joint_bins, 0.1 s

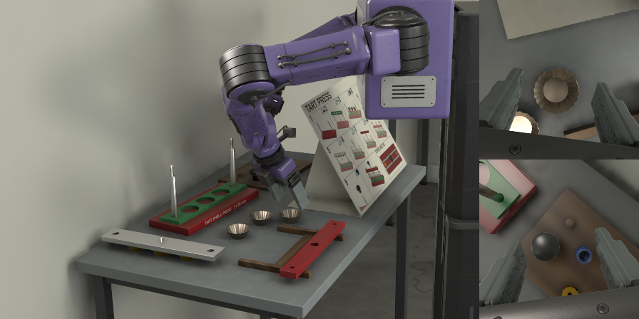R joints 114 101 39 133 46 57 0, 396 -326 133, 38 19 -90, 43 -90 0, 74. L joints 86 18 55 107 90 46 -71, 288 -32 58, -33 -32 -89, -70 71 0, 74. Torso joints 829. Base. Camera 234 1738 723, 9 -95 -30, -100 -8 -4

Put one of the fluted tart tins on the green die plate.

128 128 128 128 128 128 128 201 124 127 127 124 128 126 126 201 128 128 128 128
